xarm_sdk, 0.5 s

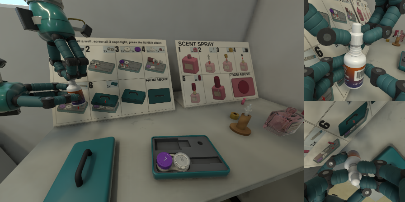R 499 114 154, -5 -3 -100, -68 -73 6, 10, tips 0 -16 130, 12 11 131, -12 12 131. L 495 121 113, 33 -93 -19, -94 -33 1, 26, tips 0 22 145, 12 -21 146, -12 -21 146. Base. Head -14 26. Camera 194 -23 218, 87 -22 -44, -25 -97 0
right.set_servo_cartesian([498.6, 114.0, 153.7, 176.8, 1.0, -43.1])
right.set_gripper_position(70)
right.move_thumb(0.0, -15.6, 129.7)
right.move_index(11.5, 11.3, 130.6)
right.move_middle(-11.5, 12.4, 130.6)
left.set_servo_cartesian([495.0, 121.3, 112.8, 178.1, -79.3, -68.6])
left.set_gripper_position(173)
left.move_thumb(0.0, 21.7, 145.0)
left.move_index(11.5, -21.1, 146.3)
left.move_middle(-11.5, -21.0, 146.3)
base.move(0.0, 0.0, 0.0)
head.move(-14.2, 25.8)

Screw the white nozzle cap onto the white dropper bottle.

right.set_servo_cartesian([498.6, 113.9, 146.0, 176.8, 1.0, -43.1])
right.set_gripper_position(0)
right.move_thumb(0.0, -11.2, 128.3)
right.move_index(11.5, 6.9, 128.5)
right.move_middle(-11.5, 5.8, 126.7)
left.set_gripper_position(75)
left.move_thumb(0.0, 9.4, 140.6)
left.move_index(11.5, -13.0, 144.3)
left.move_middle(-11.5, -10.2, 142.7)
head.move(-14.3, 25.7)
